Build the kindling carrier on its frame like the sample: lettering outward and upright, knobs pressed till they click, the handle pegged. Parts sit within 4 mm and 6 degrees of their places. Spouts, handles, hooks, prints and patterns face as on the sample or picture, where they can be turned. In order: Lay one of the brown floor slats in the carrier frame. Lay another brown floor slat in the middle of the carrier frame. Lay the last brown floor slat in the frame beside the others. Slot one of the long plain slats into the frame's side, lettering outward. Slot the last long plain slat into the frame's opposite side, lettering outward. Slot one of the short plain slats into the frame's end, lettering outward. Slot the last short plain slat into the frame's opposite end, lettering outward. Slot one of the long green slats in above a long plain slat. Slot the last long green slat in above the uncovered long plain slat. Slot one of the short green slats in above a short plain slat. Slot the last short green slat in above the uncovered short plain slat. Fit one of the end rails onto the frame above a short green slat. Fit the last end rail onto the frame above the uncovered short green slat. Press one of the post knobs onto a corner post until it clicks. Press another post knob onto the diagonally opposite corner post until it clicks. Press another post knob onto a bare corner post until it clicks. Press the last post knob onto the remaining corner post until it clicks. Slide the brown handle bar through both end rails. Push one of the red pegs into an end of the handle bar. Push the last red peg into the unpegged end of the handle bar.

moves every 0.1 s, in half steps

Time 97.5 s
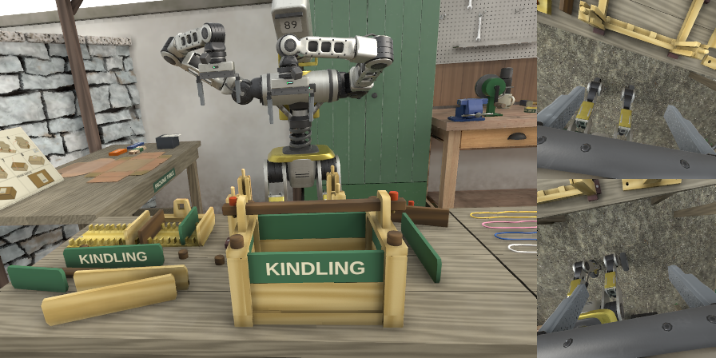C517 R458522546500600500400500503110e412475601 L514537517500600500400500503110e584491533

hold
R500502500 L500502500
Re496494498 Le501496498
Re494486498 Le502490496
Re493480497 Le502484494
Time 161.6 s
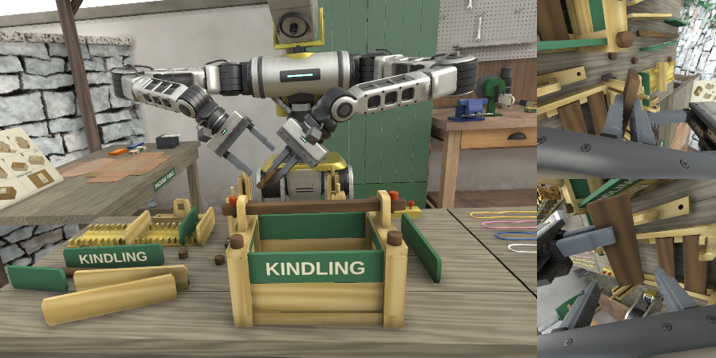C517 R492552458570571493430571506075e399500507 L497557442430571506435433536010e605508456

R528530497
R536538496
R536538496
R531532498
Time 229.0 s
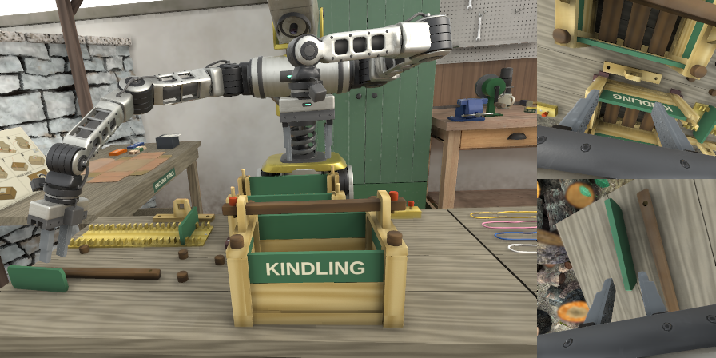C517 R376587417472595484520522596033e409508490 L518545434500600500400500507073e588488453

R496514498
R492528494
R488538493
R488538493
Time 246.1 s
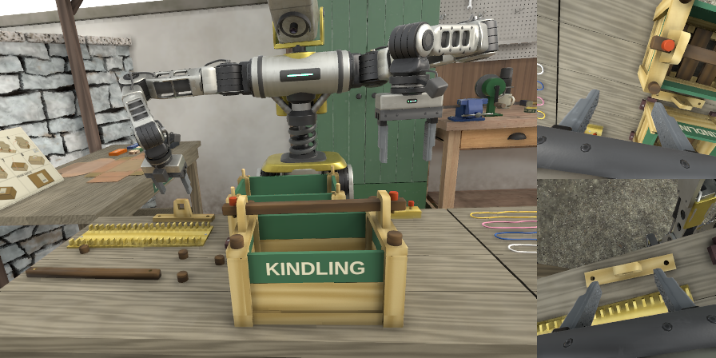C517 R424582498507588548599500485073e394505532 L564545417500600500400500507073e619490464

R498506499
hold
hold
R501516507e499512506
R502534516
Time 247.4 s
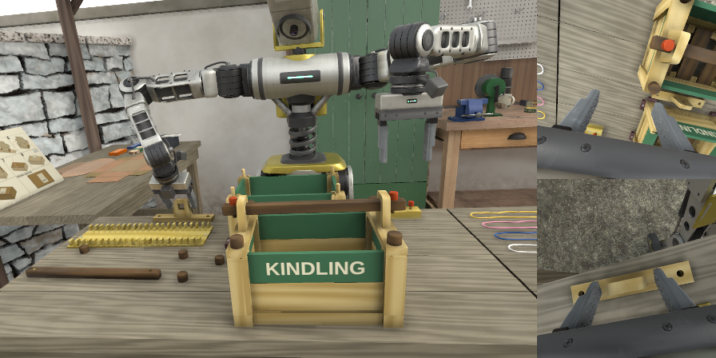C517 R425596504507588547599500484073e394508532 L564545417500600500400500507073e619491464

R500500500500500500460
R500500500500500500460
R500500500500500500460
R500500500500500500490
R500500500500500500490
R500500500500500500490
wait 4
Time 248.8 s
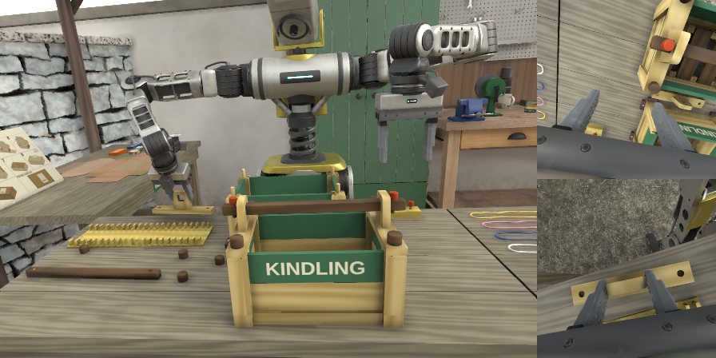C517 R427586503509589545598501479050e394506537 L564545417500600500400500507073e619491464

R555402469491546507500
R569412462489558506500
R575424458489564504500
R575436458492564503500
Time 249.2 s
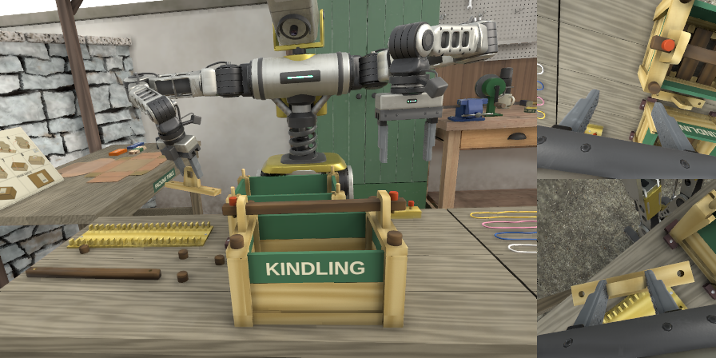C517 R440567496520593532582502443050e394505540 L564545417500600500400500507073e619491464

R575444458494564499500
R575448456495564496500
R575452456498566495500
R573454457499566491500
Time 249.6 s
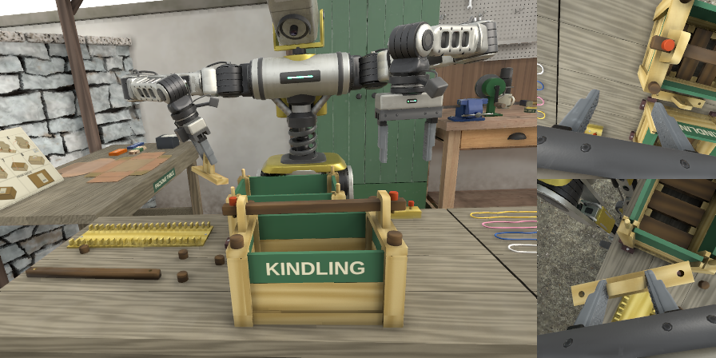C517 R456555486532593516546499411050e394504534 L564545417500600500400500507073e619491464

R573460457503564488500
R570468458504560486500e504484465
R561484463503552488500e504484469
R549502471503544488500
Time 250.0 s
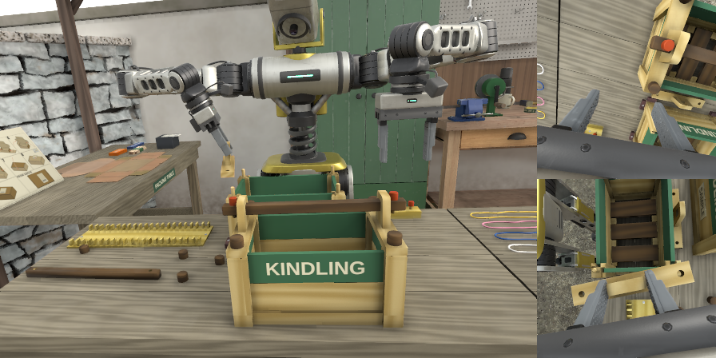C517 R471549478544590500504498400050e394501527 L564545417500600500400500507073e619490464

R531518483504528491500
R515526491502514494500
R503520497
hold
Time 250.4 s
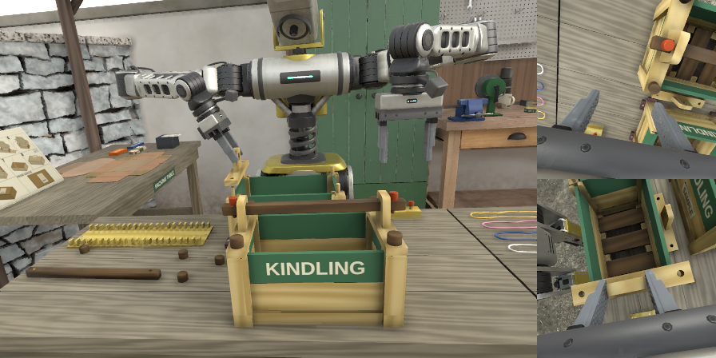C517 R476553475548588495490500400050e395501524 L564545417500600500400500507073e619491464

R500500500
hold
R500500500
R498510499
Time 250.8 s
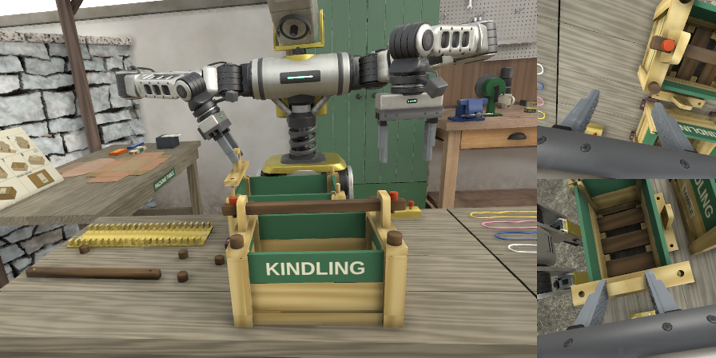C517 R476553475548588495490500400050e395501524 L564545417500600500400500507073e619491464

R500518500
R500524500
R500526500
R498528499
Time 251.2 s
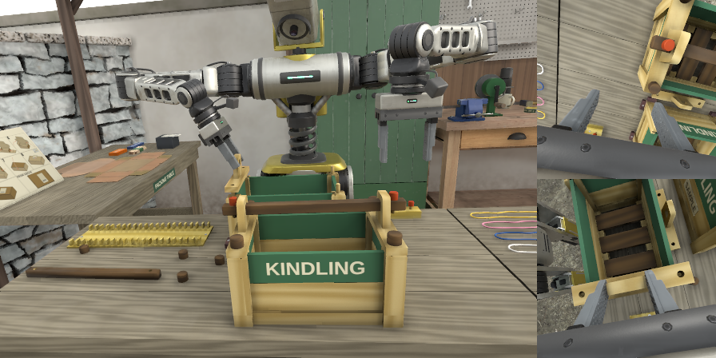C517 R476558475548588495490500400050e395502524 L564545417500600500400500507073e619491464

R500524500
R500514500
hold
hold
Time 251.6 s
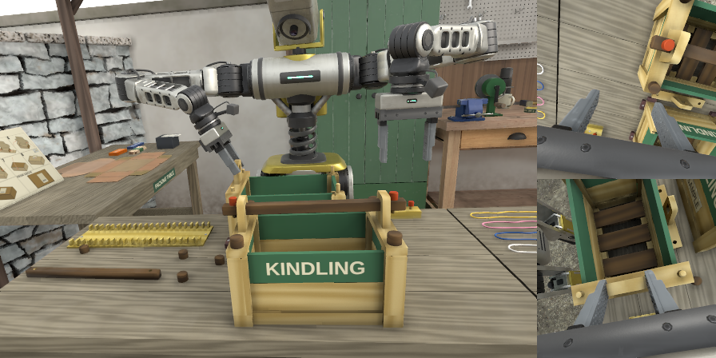C517 R476561475548588495491500400050e395503524 L564545417500600500400500507073e619491464

R500500500
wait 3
R500500500500500500519
hold
hold
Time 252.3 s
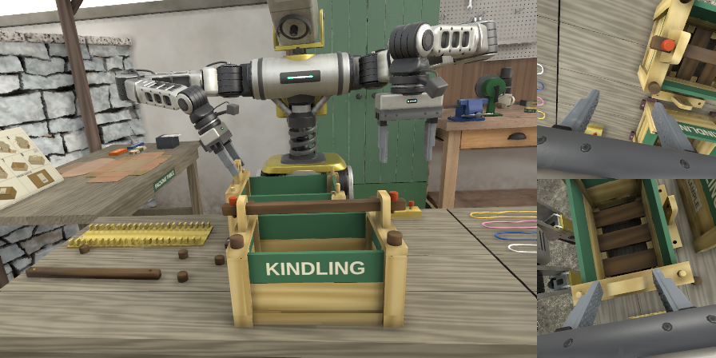C517 R476561475548588495491500400069e395503524 L564545417500600500400500507073e619491464

hold
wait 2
R500482500 L482508507
R500464500 L461518516
R499454497499500502500 L434530526
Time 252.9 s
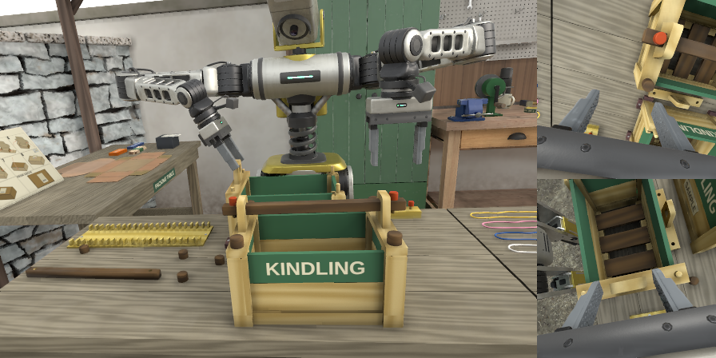C517 R475556475548588495490500400069e395502524 L558548419500600500400500507073e617491463

R496452489500500504500 L415540536
R489456465501498513500 L402548541
R481462438501498522500 L399550542
R474468413503498529500 L398552541e427514471
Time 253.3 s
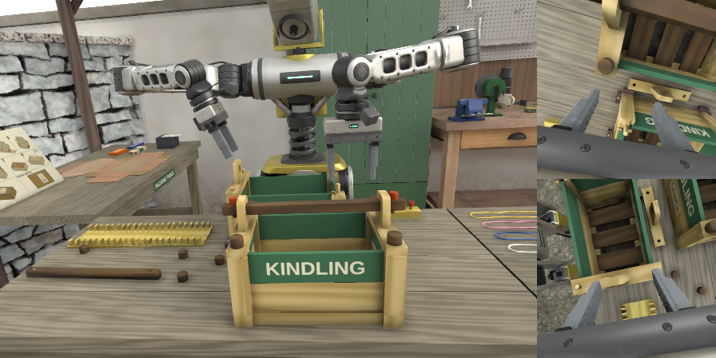C517 R472547465537593496492499400069e396498516 L537558428500600500400500507073e605495456

R470474398502498536500 L399554542
R467480394503496538500e550454404 L405558540
R467486399502496536500e553460416 L413564535
R472496412502498531500e552472429 L432564527
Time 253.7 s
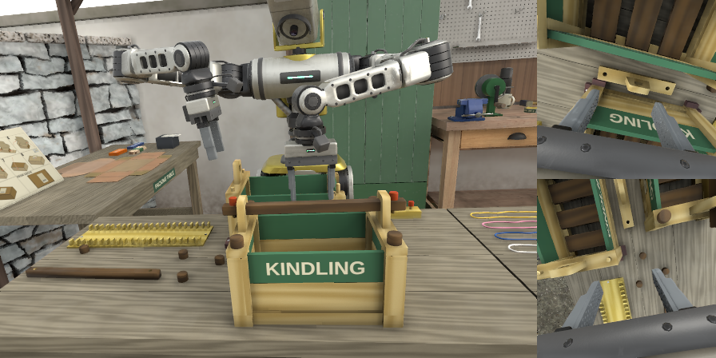C517 R466543444511599499494500400069e406489496 L517571436500600500400500507073e588500452

R476504429502498527500 L452560521
R485514454501498518500 L474548511
R491518475498500510500 L489536504
R496512489498500504500 L499518502
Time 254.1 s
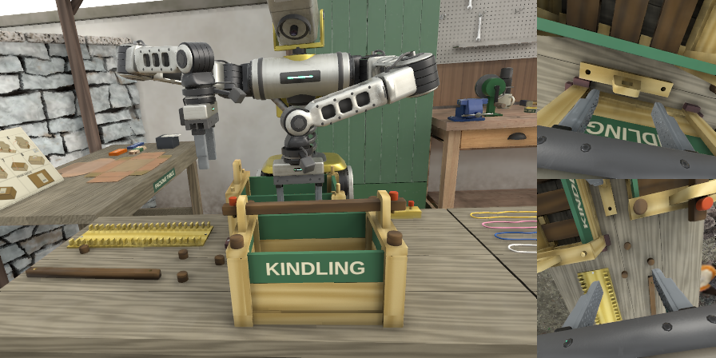C517 R463545435500600500495500400069e413487487 L513581438500600500400500507073e581506451

R499504497 L500506500
hold
hold
L500518500
L500536500
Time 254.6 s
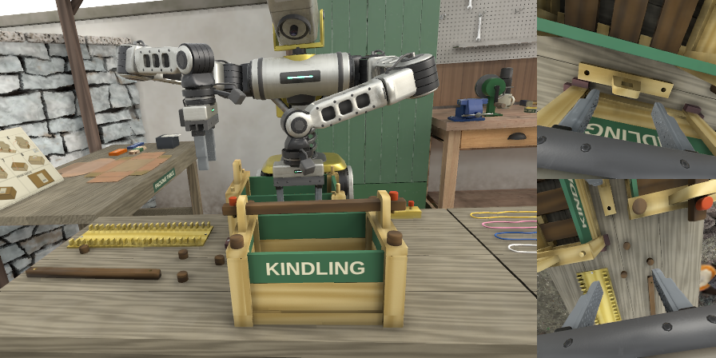C517 R463545435500600500495500400069e414488487 L512582438500600500400500507073e581507451

L500552500
L501554498
L500546500
L500534500
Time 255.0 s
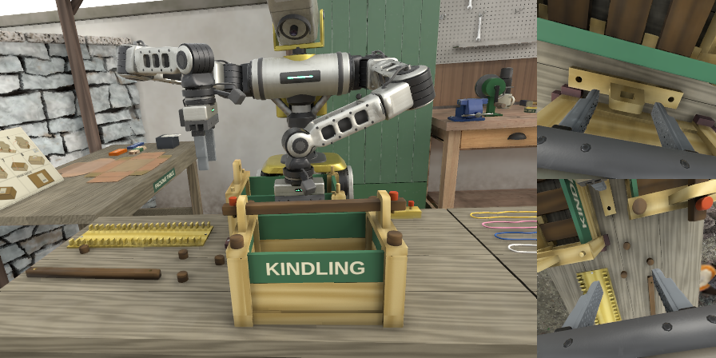C517 R463545435500600500495500400069e414488487 L512593438500600500400500507073e579513451

L500520500
L500510500
hold
hold
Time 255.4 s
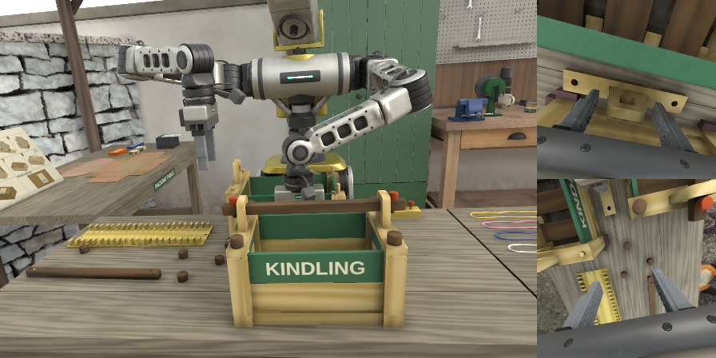C517 R463545435500600500495500400069e414488487 L512596438500600500400500507073e579515452

L500498500500500500460
L500498500500500500460
L500500500500500500460
L502502501500500500490
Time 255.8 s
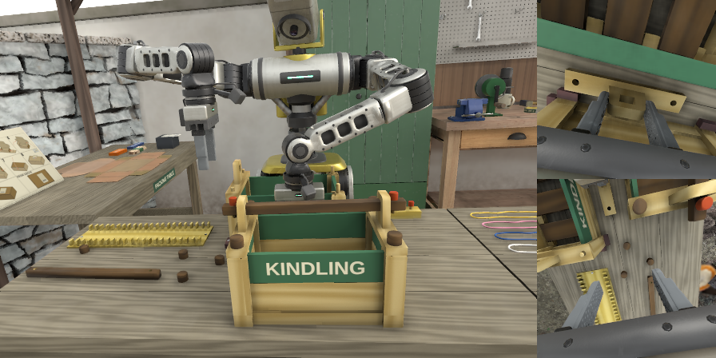C517 R463545435500600500495500400069e414488487 L512595438500600499400500507048e579514452

L501508503502500501490
L502510501502500501490
L502510501501500498490
L501510503501500498500
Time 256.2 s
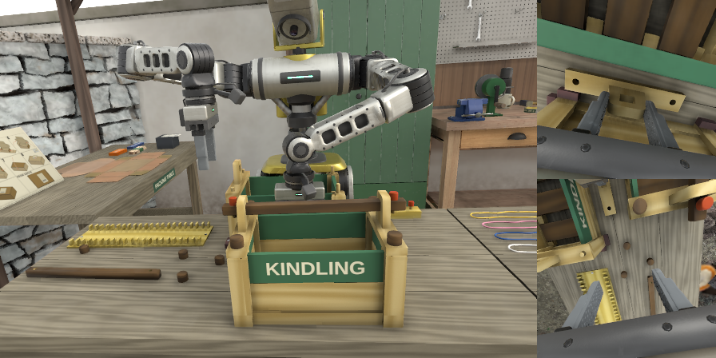C517 R463545435500600500495500400069e414488487 L512595438500600500400500507047e579514452

hold
hold
hold
L511496489
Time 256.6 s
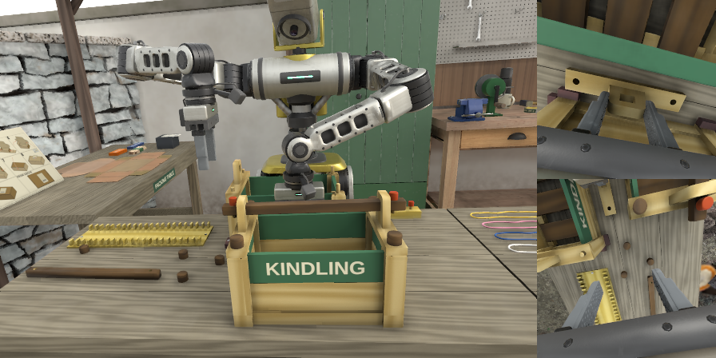C517 R463545435500600500495500400069e414488487 L513595438500600500400500507047e579514452

L520478478
L524454473
R500500500 L518428477
L508404491
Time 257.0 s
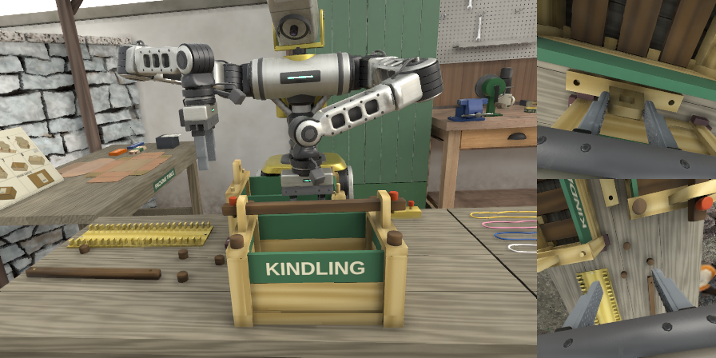C517 R463545435500600500495500400069e414488487 L517583433500600500400500507046e583509451

L500388500
L496380505
L497380507500496500500e508432506
L504386517500484500500
